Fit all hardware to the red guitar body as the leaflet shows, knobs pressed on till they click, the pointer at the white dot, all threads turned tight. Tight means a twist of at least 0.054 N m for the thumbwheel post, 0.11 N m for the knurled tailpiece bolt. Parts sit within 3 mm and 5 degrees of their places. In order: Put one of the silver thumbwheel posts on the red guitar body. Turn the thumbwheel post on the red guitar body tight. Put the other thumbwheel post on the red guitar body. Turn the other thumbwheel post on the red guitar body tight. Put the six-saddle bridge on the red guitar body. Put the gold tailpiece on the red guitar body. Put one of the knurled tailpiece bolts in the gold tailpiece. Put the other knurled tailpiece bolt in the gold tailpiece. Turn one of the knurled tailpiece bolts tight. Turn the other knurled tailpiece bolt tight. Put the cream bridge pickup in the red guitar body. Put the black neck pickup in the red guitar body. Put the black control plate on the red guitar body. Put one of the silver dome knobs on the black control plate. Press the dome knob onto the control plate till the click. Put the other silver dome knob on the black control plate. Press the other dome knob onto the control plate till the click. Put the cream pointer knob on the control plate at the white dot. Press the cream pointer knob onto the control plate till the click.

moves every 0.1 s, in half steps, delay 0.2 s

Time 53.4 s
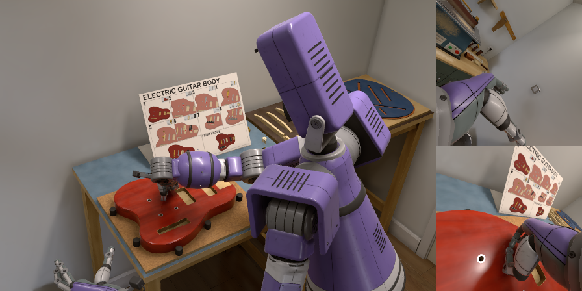C535 R475782569498600500519500598006t516532607i518560608m506545563r490543556e545736555 L441718441471500596595488529096t515512623i521394624m504394625r487393622e544752407

hold
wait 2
Rt501503499i500497499
R498500502498496496500t500499500i500500501
R498500502498478494500i500501500
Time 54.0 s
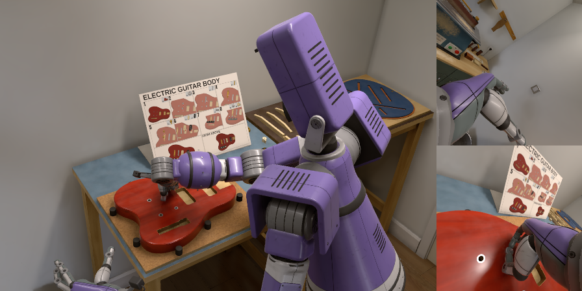C535 R475782569498600500519500598006t517532607i518561609m506545563r490543555e546736555 L441718441471499596595488529096t515512623i521394624m504394625r487393622e544752407

R498500502500456496500t500498500i500502500
R500502502500430498500t500498500i500503499
R502502502500412498500t500497499
R502502502500404498500e567506579
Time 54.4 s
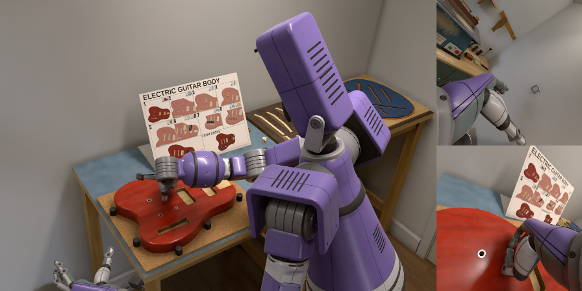C535 R474782570499600500478499598010t517529607i518563609m506545563r490543555e552739561 L441718441471500596595488529096t515512623i521394624m504394625r487393622e544752407

R500504502498400498500t500498500i500501500
R500502502498398498500t501501500i500502500m500499504r500498503
R500502500500398500500m500499507r500499505
R500500500500400500500i500501500m500499507r500499506e537464564
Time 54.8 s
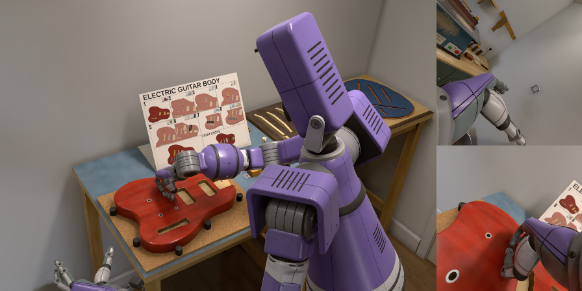C535 R474782570500600500424500565013t517527607i518565608m506544564r490543556e566738577 L441718441471500596595488529096t515512623i521394624m504394625r487393622e544752407

R498500502498402498500m500500506r500499506
R498500502498406498500i499499500
R498500502498410500500r500499503
R498500500498412500500m500500501
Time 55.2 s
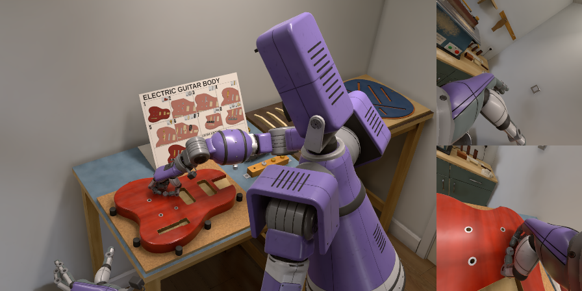C535 R474782570500600501400500496011t517528606i518566608m506543572r490541563e571730588 L441718441471500596595488529096t515512623i521394624m504394625r487393622e544752407

R498500502498412500500
R496500500498408500500
R496500500498406500500
R498500498498414500500
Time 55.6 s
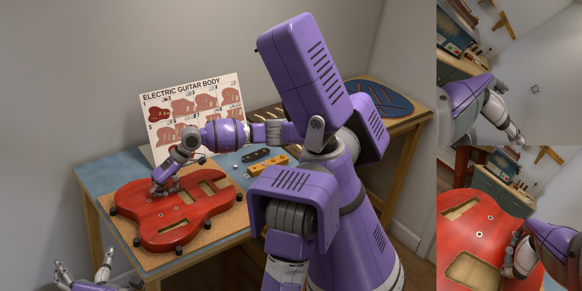C535 R473782570500600501424500436011t517529606i517565608m506543573r490541565e563725588 L441718441471500596595488529096t515512623i521394624m504394625r487393622e544752407

R500500496500438500500
R500500496500464500500i500501499
hold
hold
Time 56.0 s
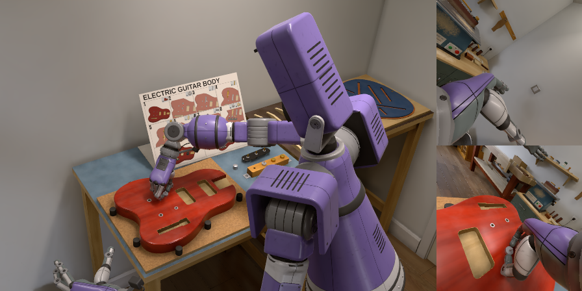C535 R473782569499600499463499407011t517528606i517565608m506543573r490541565e549720579 L441718441471500596595488529096t515512623i521394624m504394625r487393622e544752407

R500500502502500500500
Ri500499501m500500501r500500501
Rt500505500i500496501
Rm500500501
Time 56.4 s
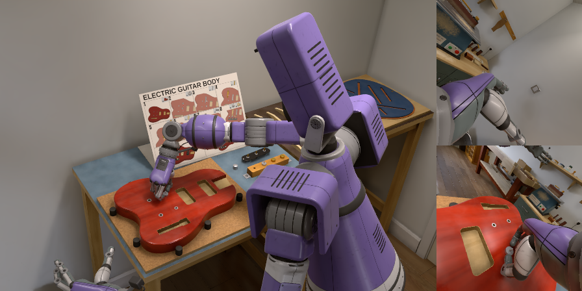C535 R473782569499600500463500407011t517529606i517566607m506543573r490541565e549720579 L441718441471500596595488529096t515512623i521394624m504394625r487393622e544752407

R500500500500502498500i501495500
Rt500498500i501494500
R500500500500510500500t500499499i500498499
R500502500500530500500t500502498i500497498m500500498r500500499e537512530
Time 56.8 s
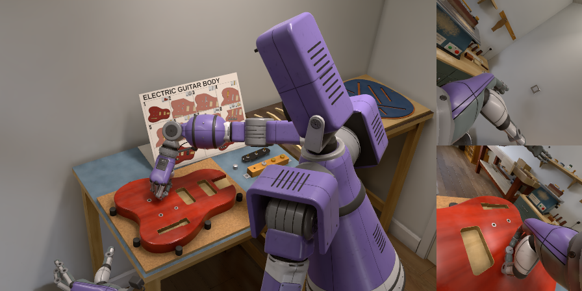C535 R473782570500600500462500407007t517531607i518562609m506543574r490541565e549720579 L441718441471500596595488529096t515512623i521394624m504394625r487393622e544752407

R502502502500552500500t501507497i501496497m500500497r500500497
R502500504500574500500m500500497
R502500502500586502500t501507498i501494498m500500497r500500497
R502500500500586502500t501506498i501493497m500500497r500500497
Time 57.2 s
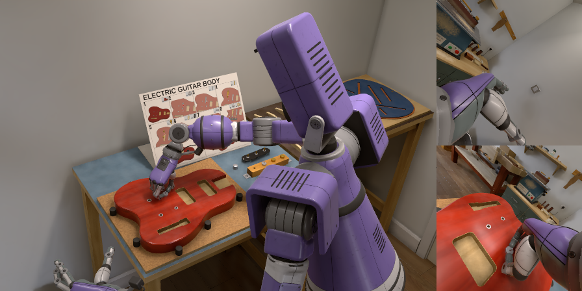C535 R473782570501600501425501434005t517532606i518561608m506543571r490541563e560723587 L441718441471499596595488529096t515512623i521394624m504394625r487393622e544752407

R502500500498586502500m500500497e546520512
R502500500498586502500m500500497r500500497
R502500500500590500500
R502502498500592500500m500500497r500501497
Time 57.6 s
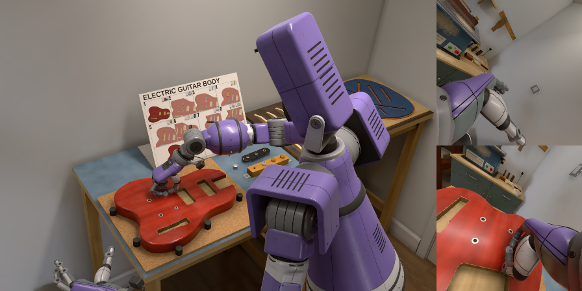C535 R474782570500600500401500485005t517532606i518561608m506543568r490541560e570727590 L441718441471499596595488529096t515512623i521394624m504394625r487393622e544752407

R500500498500594500500
R500500498502596500500
R500500498502598500500m500501498r500501499
R500500498502600500500e445520432
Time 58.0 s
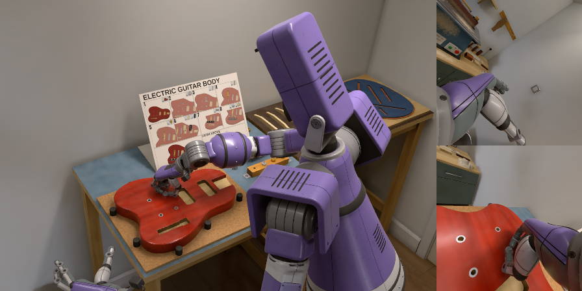C535 R475782570500600499415500552005t517532606i518561608m506543565r490542557e568735581 L441718441471500596595488529096t515512623i521394624m504394625r487393622e544752407

R498500498502598498500
R498500498500600498500
R498500498500598498500
R498500498502582498500
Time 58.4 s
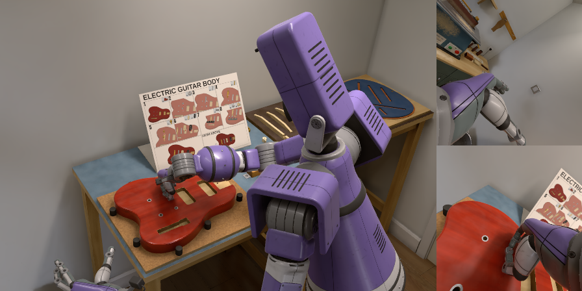C535 R475782570499600499481501598006t517532607i518561608m506544563r490543556e555739566 L441718441471500596595488529096t515512623i521394624m504394625r487393622e544752407

R498500498502562498500
R500500500502536498500
hold
R498500500500502498500
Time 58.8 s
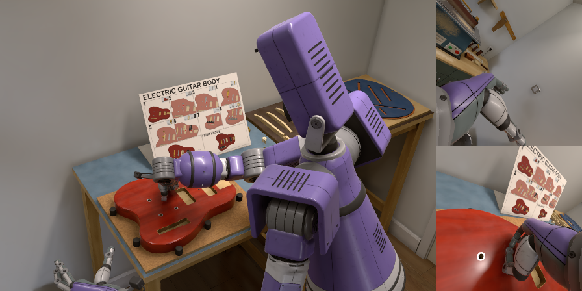C535 R475782569499600500520500598006t517532606i518561608m506544563r490543556e546735555 L441718441471500596595488529096t515512623i521394624m504394625r487393622e544752407

hold
R500500500500500500500
hold
hold
hold
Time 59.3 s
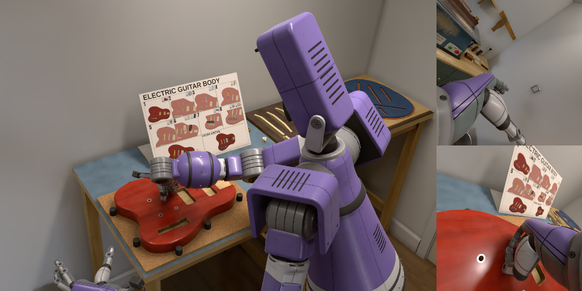C535 R475782569498600501520500598006t517532606i518561608m506544563r490543556e546735555 L441718441471500596595488529096t515512623i521394624m504394625r487393622e544752407

Ri501494497m500501499r500501499
Rt501503499i500497499
R498500502498494496500t500499500i500500501m500499500r500499500
R498500502498478496500i500501500m500499501r500499501
R498500502500456498500t500498500i500502500
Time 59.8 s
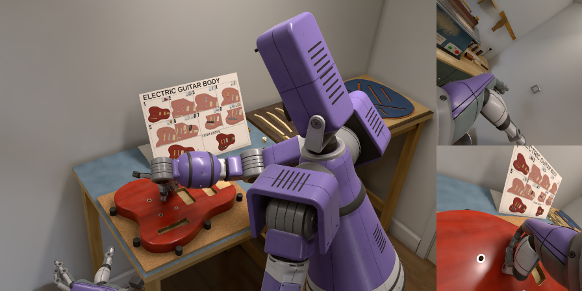C535 R475782569499600500518500598007t517531607i518561609m506545563r490543556e546735555 L441718441471499596595488529096t515512623i521394624m504394625r487393622e544752407

R500502502500430498500t500498500i500502499
R500502504500410500500t500497500i500503500e565516573
R500502504500400500500i500502500
R500500502500402498500
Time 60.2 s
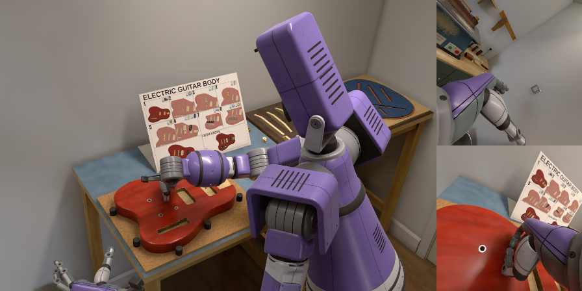C535 R474782570499600500461499592011t517528607i518564609m506544563r490542557e556739566 L441718441471499596595488529096t515512623i521394624m504394625r487393622e544752407

R500502500500400498500
R498502500498400500500t500501500i500501500m500500501r500500501e549474570
R498502502498398500500m500500503r500499502
R500500502498400500500
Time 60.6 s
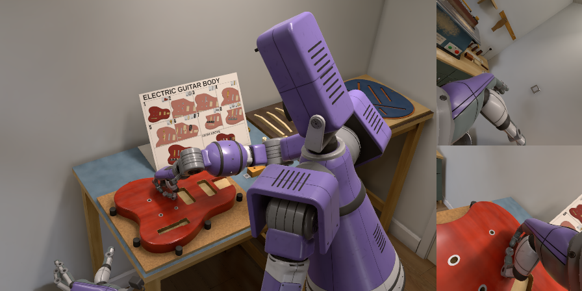C535 R474782570500600501413499549012t517527607i518564608m506544564r490542557e568736581 L441718441471499596595488529096t515512623i521394624m504394625r487393622e544752408

R498500500498406500500i499501500
R498500500498410500500i499501500
R498500502498414500500e475460515
R496500502498418500500
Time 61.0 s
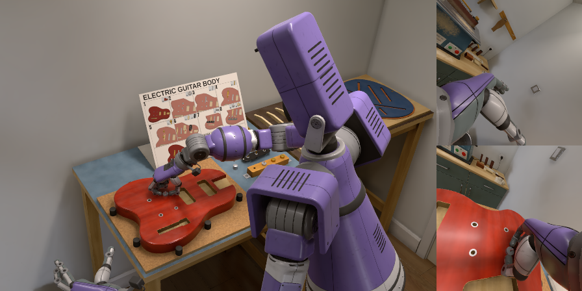C535 R474782570500600501404500471012t517528607i517566608m506544566r490541559e570728589 L441718441471500596595488529096t515512623i521394624m504394625r487393622e544752407

R496500500500414500500
R498500498500406500500
R498500498498412500500
R498498498498438500500
